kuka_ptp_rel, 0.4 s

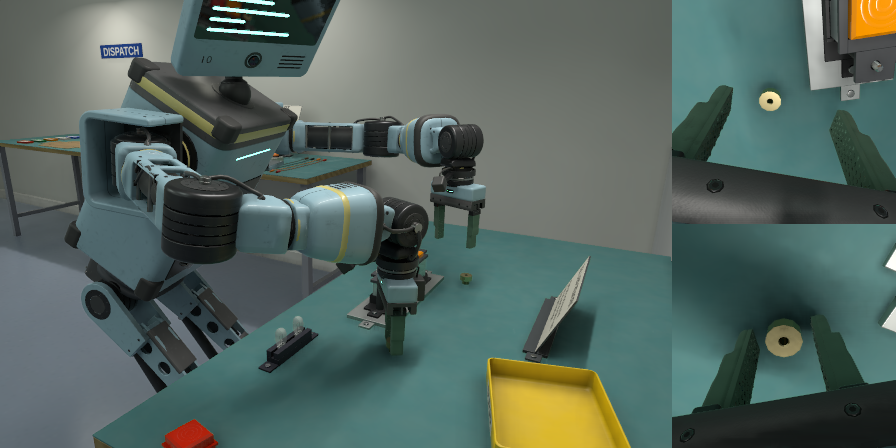R joints 116 45 -94 95 85 -83 -150, 547 -256 21, 0 -1 -100, -35 94 -1, 42. L joints 121 10 -83 62 85 -95 106, 622 55 116, 1 0 -100, -81 59 -1, 77. Torso joints 338. Base. Camera 668 -997 442, -28 92 -28, 96 29 0

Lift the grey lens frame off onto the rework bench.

R: PTP_REL {A1 0.13, A2 0.03, A3 0.06, A4 0.10, A5 0.04, A6 -0.11, A7 0.05}
L: PTP_REL {A1 0.49, A2 -0.29, A3 -0.97, A4 6.31, A5 1.42, A6 0.09, A7 -36.92}
SET_torso({t1 -0.9})
